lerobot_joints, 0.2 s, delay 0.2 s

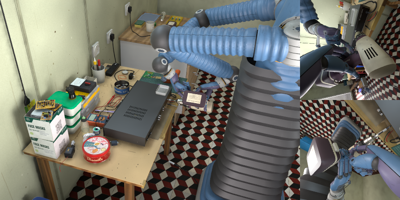R joints 66 25 -96 99 113 -96 83, 388 23 186, -100 5 -6, 5 -18 -98, 0, tips 35 90 107, 30 119 142, 5 31 67, -8 29 61. L joints 85 -1 -136 130 50 -115 134, 343 56 114, 10 57 -81, -99 -1 -13, 34, tips 11 -15 146, 22 -68 142, 6 -61 142, -9 -68 137. Torso joints 473. Camera 234 1358 1071, 24 -78 -59, -95 -31 3
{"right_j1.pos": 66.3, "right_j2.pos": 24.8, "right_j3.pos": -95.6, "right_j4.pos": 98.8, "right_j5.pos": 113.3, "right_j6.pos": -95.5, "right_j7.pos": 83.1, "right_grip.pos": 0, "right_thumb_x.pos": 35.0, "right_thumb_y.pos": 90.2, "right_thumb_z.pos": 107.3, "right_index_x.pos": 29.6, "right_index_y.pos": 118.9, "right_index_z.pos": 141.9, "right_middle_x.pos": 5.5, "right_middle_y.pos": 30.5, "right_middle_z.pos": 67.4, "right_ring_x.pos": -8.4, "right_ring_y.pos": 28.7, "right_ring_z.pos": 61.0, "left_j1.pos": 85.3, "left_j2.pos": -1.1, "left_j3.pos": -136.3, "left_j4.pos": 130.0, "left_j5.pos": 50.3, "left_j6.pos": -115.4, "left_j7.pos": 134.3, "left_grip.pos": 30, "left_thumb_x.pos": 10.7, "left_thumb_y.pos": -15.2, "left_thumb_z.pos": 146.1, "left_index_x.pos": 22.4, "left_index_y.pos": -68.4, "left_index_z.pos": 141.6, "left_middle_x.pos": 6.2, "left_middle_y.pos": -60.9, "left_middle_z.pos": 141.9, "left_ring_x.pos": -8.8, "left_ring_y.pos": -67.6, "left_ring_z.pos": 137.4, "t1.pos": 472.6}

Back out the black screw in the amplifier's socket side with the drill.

{"right_j1.pos": 66.2, "right_j2.pos": 24.6, "right_j3.pos": -95.6, "right_j4.pos": 98.3, "right_j5.pos": 113.8, "right_j6.pos": -96.0, "right_j7.pos": 82.9, "right_grip.pos": 0, "right_thumb_x.pos": 35.0, "right_thumb_y.pos": 90.3, "right_thumb_z.pos": 107.2, "right_index_x.pos": 27.5, "right_index_y.pos": 114.1, "right_index_z.pos": 142.7, "right_middle_x.pos": 5.6, "right_middle_y.pos": 30.9, "right_middle_z.pos": 67.8, "right_ring_x.pos": -8.4, "right_ring_y.pos": 28.7, "right_ring_z.pos": 61.0, "left_j1.pos": 85.2, "left_j2.pos": -1.0, "left_j3.pos": -136.0, "left_j4.pos": 130.0, "left_j5.pos": 50.4, "left_j6.pos": -116.2, "left_j7.pos": 135.3, "left_grip.pos": 17, "left_thumb_x.pos": 15.3, "left_thumb_y.pos": -44.0, "left_thumb_z.pos": 144.8, "left_index_x.pos": 21.0, "left_index_y.pos": -54.7, "left_index_z.pos": 137.4, "left_middle_x.pos": 5.8, "left_middle_y.pos": -53.6, "left_middle_z.pos": 137.9, "left_ring_x.pos": -9.6, "left_ring_y.pos": -62.9, "left_ring_z.pos": 136.3, "t1.pos": 472.8}
